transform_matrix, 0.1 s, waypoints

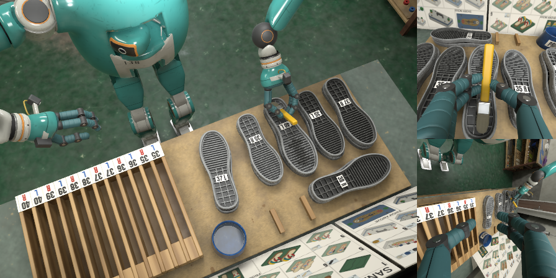R 396 -203 307, 1 71 -70, -1 70 71, 36, tips 0 -27 146, 12 26 147, -12 26 147. L 467 324 115, 76 0 -65, 1 -100 1, 10, tips 0 13 145, 12 -14 146, -12 -14 146. Base. Camera 842 -56 1118, -35 13 -93, 38 92 -2
right matrix: -1.000 -0.007 0.006 0.396 -0.001 0.704 0.710 -0.203 -0.009 0.710 -0.704 0.307; gripper: 0.036; thumb: 0.000 -0.027 0.146; index: 0.012 0.026 0.147; middle: -0.012 0.026 0.147
left matrix: 0.650 0.007 0.760 0.467 0.012 -1.000 0.000 0.324 0.760 0.009 -0.650 0.115; gripper: 0.010; thumb: 0.000 0.013 0.145; index: 0.012 -0.014 0.146; middle: -0.012 -0.014 0.146
base: 0.000 0.000 0.000

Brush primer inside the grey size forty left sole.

right matrix: -1.000 -0.007 0.006 0.396 -0.001 0.704 0.711 -0.204 -0.009 0.711 -0.704 0.307
left matrix: 0.641 0.017 0.767 0.488 0.021 -1.000 0.004 0.318 0.767 0.014 -0.642 0.115; gripper: 0.000; thumb: 0.000 -0.009 0.134; index: 0.012 0.006 0.137; middle: -0.012 0.003 0.139
